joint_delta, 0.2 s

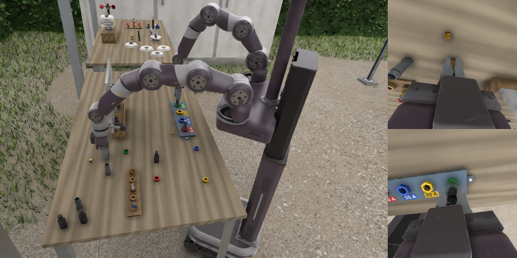R joints -8 36 27 94 0 23 -29, 450 -132 81, 0 0 -100, 62 -79 0, 24. L joints 24 72 8 56 0 44 11, 546 401 17, 0 0 -100, 57 -82 0, 10. Torso joints 806. Base. Camera -90 1066 815, 27 -76 -59, -92 -38 8

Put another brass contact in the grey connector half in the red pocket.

R502501501499509503743476 L500494500504500502500490 B500500500
